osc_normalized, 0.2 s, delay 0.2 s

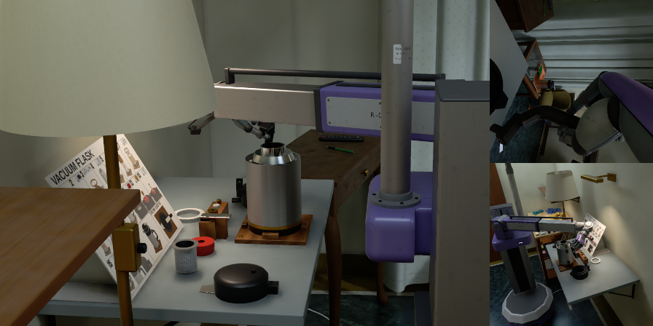R 533 493 209, -3 -77 -64, 95 -22 21, 1, tips 16 32 121, 16 63 122, 7 33 70, -8 28 64, -17 31 57. Base. Camera -1353 181 694, 94 19 -28, 18 -98 -4

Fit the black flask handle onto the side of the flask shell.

[-0.027, 0.013, -0.083, -0.122, 0.122, 0.120, 1.00, 0.000, 0.000, 0.000, 0.000, 0.000, 0.000, 0.000, 0.000, 0.000, 0.000, 0.000, 0.000, 0.000, 0.000, 0.000, 0.000, 0.000, 0.000]
